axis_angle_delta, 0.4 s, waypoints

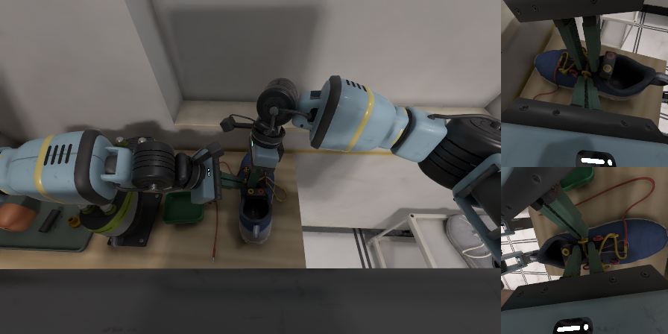R 439 -4 920, -20 23 -95, 98 6 -20, 14. L 434 33 910, 25 -67 -70, -97 -13 -23, 3. Base. Head 0 54. Camera 164 0 1350, 59 0 -81, 0 -100 0

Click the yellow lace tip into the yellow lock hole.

right position: 0.0 -0.6 2.3; rotation: 0.96 -0.12 -0.25 2.5
left position: -0.3 1.8 -0.1; rotation: 0.01 0.00 1.00 1.0; gripper: 0.0
base: 0.0 0.0 0.0
